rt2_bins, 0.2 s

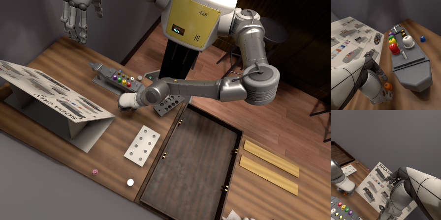R 514 -258 374, 0 0 -100, 100 0 0, 104, tips 9 -10 133, 25 112 135, 7 113 135, -11 113 131. L 566 -114 22, 0 0 -100, -26 97 0, 19, tips 15 -26 134, 16 -75 135, 6 -47 80, -11 -43 71. Base. Camera 882 40 766, -46 1 -89, -34 92 19

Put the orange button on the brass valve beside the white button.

0 128 128 128 128 128 128 0 128 128 128 128 128 128 128 128 128 128 128 128 128 128 128 128 128 128 226 129 124 128 128 132 128 128 128 128 128 128 128 128 128 128
